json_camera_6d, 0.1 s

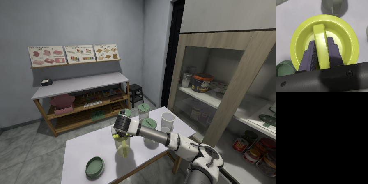R -105 244 636, -17 46 87, 96 -14 26, 21. Base. Head 14 29. Camera 1473, 0 -88 -48
{"arm": {"position": [-0.105, 0.244, 0.636], "rotation": [-0.241, -0.876, 0.418, 0.956, -0.141, 0.256], "gripper": 0.021}, "base": [0.000, 0.000, 0.000], "head": [0.251, 0.499]}

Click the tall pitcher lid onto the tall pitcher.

{"arm": {"position": [-0.105, 0.246, 0.637], "rotation": [-0.246, -0.866, 0.436, 0.956, -0.142, 0.256], "gripper": 0.000}, "base": [0.000, 0.000, 0.000], "head": [0.251, 0.499]}
